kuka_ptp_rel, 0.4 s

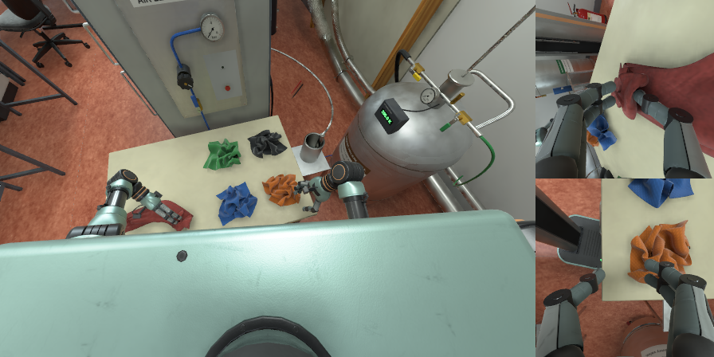R joints -15 5 113 30 -99 -10, 322 -155 892, -5 42 -90, 96 25 7, 55, tips 0 -36 145, 12 35 147, -12 36 147. L joints 14 28 43 53 -107 -154, 300 373 819, -48 -58 -66, 41 51 -75, 24, tips 0 21 145, 12 -20 146, -12 -20 147. Torso joints 857. Base. Head -4 66. Camera 112 -3 1595, 40 -3 -91, -7 -100 0

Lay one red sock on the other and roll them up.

R: GRIP(54.9)
L: PTP_REL {A1 -11.40, A2 3.63, A3 22.35, A4 2.25, A5 5.82, A6 10.41}
L: GRIP(23.7)
